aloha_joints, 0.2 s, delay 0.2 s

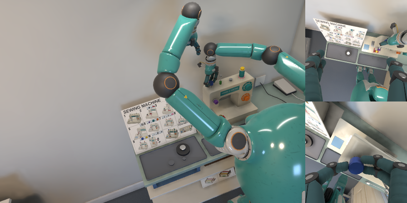R joints 113 23 -77 58 102 -95 114, 531 37 297, 0 -1 -100, 56 -83 1, 22, tips 0 -21 129, 12 16 131, -12 19 131. L joints 150 70 -91 83 -62 110 -36, 425 230 599, 27 6 -96, 14 -99 -2, 126, tips 0 75 145, 12 -74 147, -12 -74 147. Torso joints 472. Base. Camera -406 562 1136, 75 -12 -65, -30 -94 -17
[2.619, 1.218, -1.584, 1.445, -1.081, 1.921, -0.632, 1.00, 0.000, 0.075, 0.145, 0.012, -0.074, 0.147, -0.012, -0.074, 0.147, 1.977, 0.403, -1.343, 1.004, 1.785, -1.657, 1.998, 0.17, 0.000, -0.021, 0.129, 0.012, 0.016, 0.131, -0.012, 0.019, 0.131, 0.472, 0.000, 0.000, 0.000]

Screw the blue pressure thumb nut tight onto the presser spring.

[2.619, 1.219, -1.584, 1.444, -1.081, 1.921, -0.633, 1.00, 0.000, 0.075, 0.145, 0.012, -0.074, 0.147, -0.012, -0.074, 0.147, 1.968, 0.400, -1.321, 1.006, 1.769, -1.672, 1.407, 0.21, 0.000, -0.023, 0.129, 0.012, 0.018, 0.131, -0.012, 0.022, 0.131, 0.472, 0.000, 0.000, 0.000]
